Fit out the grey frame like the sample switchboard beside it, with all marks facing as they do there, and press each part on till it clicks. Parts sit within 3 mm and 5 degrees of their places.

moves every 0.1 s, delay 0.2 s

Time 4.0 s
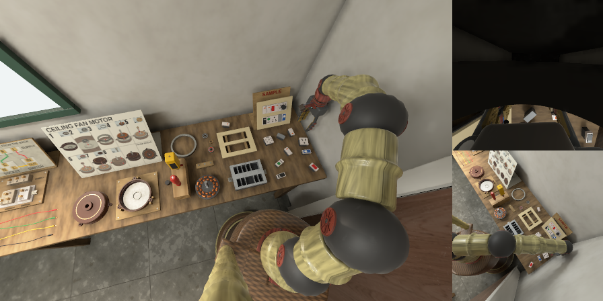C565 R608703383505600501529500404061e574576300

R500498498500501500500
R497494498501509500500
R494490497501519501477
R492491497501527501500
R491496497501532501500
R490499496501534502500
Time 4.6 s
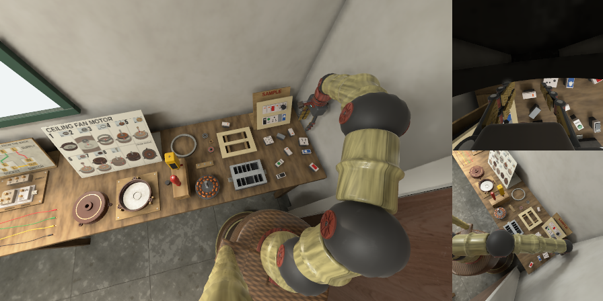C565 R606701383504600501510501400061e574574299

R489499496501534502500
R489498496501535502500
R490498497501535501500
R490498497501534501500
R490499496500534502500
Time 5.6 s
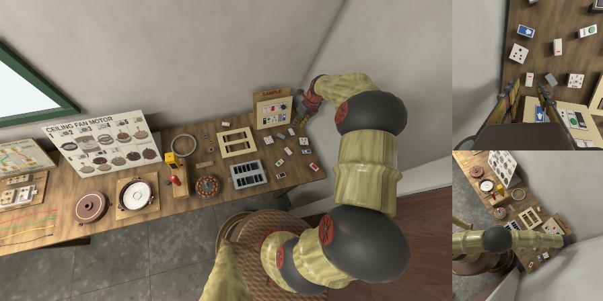C565 R595702381500600500407500463038e570572298

R500500499501503500500
hold
hold
Re501510502
hold
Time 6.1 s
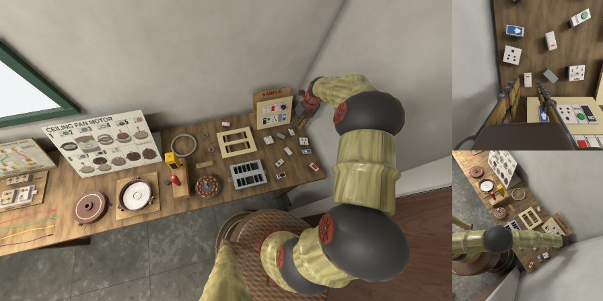C565 R595704381500600500403500474038e570573299

R500504498
R500513498
R500520498
R500521499500499500500
R500519499500499500492
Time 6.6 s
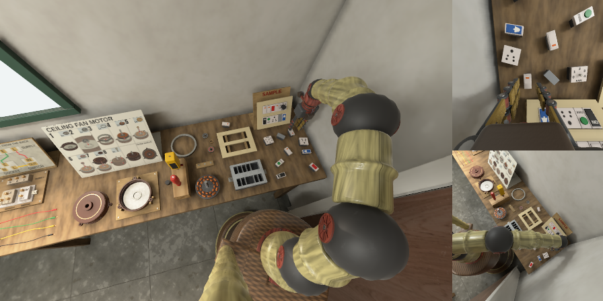C565 R595708381500600500403500474038e570575300

R501515498500500500500
R501508498500500500473
hold
R500498499
hold
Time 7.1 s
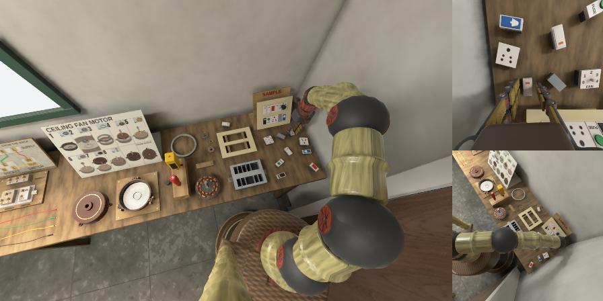C565 R594717380500600499404500473038e571581303

hold
hold
hold
hold
hold
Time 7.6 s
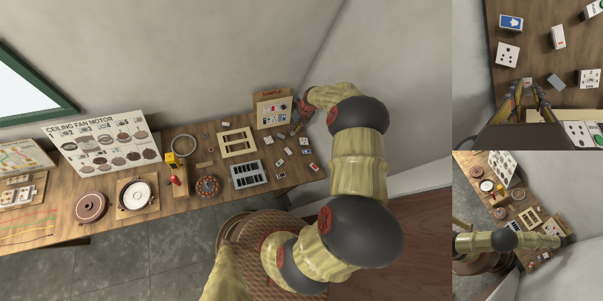C565 R594717380500600499404500473022e571581303

hold
hold
hold
R500486495500499500500
R499473490500496500500
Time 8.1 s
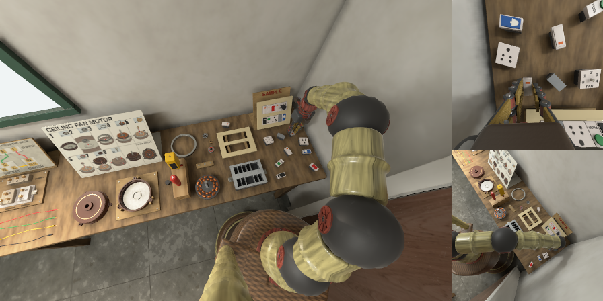C565 R594717380500600499404500473021e571581303

R496464483501485500500e495481481
R491464476500474500500e492478477
R485467472499468500500e490478476
R481471473499465500500
R476480471499464501500
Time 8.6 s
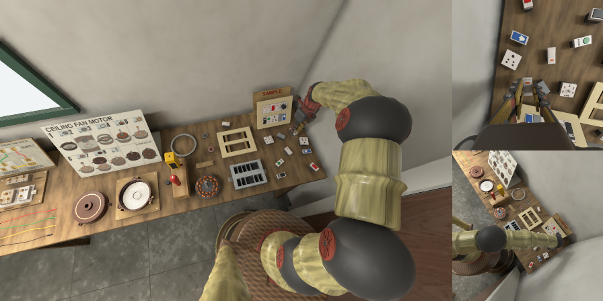C565 R592703374500600501412501453021e568570293

R472483473499464501500
R470487473499464500500
R468490474499463500500
R466494475499464500500
R465496477499464500500
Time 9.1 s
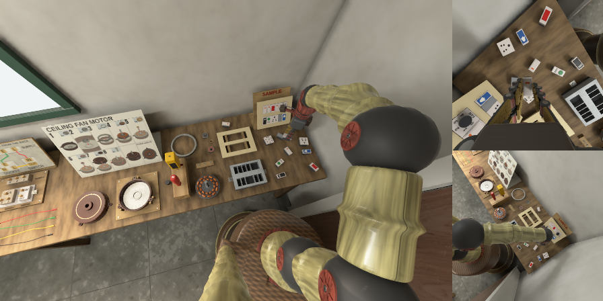C565 R577692358501600501467501406021e560559279

R465498477499464501500
R465500478499464501500
R465502478499464501500
R465503478499464500500
R467504479500464500500
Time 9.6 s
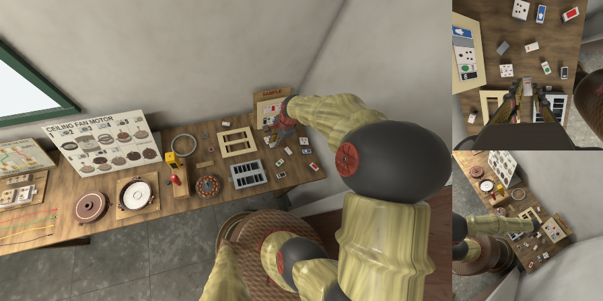C565 R558692347501600501534500406021e552553269

R468504480499463501500
R470505480499463501500
R472506481499464501500
R475506481499464501500
R479506481500464500500
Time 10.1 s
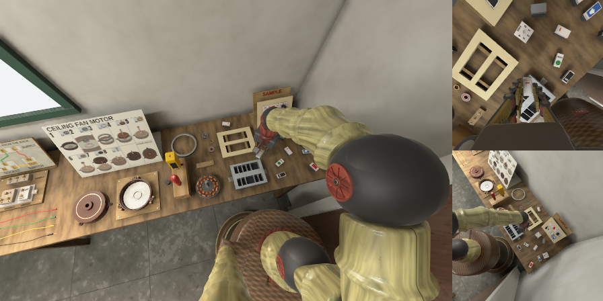C565 R540695336502600501587499450021e547552263

R484507481500465500500
R489508483499467501500
R495511487499475501500
R498512492500485500500
R500507496500493500500
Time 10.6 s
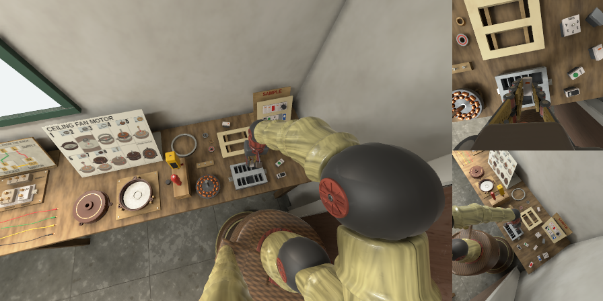C565 R531700327501600500599499513021e544551260

hold
hold
hold
hold
R499502500501500500500
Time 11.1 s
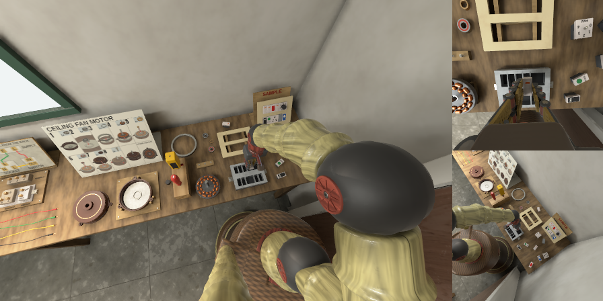C565 R530703326501600500598499522021e543553261

R498506501
R498509501
R500508500
R501507499
R501506499
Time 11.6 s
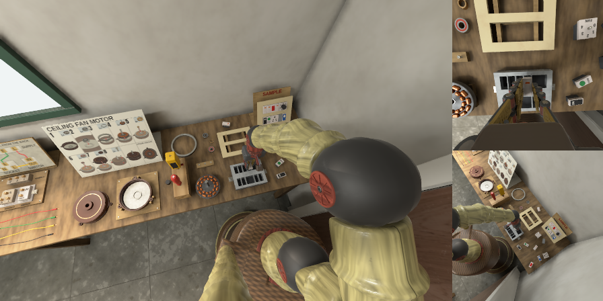C565 R530706326501600501598498522021e542554263

R500506499
R500506499
R501504498
hold
hold
